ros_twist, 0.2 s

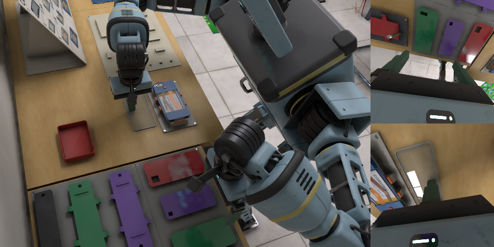R 479 -87 18, 1 -1 -100, 100 0 1, 0. L 391 327 152, 0 0 -100, 0 -100 0, 110. Base. Camera 654 612 867, -29 -55 -79, -93 35 9

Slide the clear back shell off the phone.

right_twist: {linear: {x: 0.000, y: 0.000, z: -0.008}, angular: {x: 0.00, y: 0.00, z: 0.00}}
right_gripper: {position: 0.000}
left_twist: {linear: {x: 0.000, y: 0.000, z: 0.000}, angular: {x: 0.00, y: 0.00, z: 0.00}}
left_gripper: {position: 0.110}
cmd_vel: {linear: {x: 0.000, y: 0.000}, angular: {z: 0.00}}
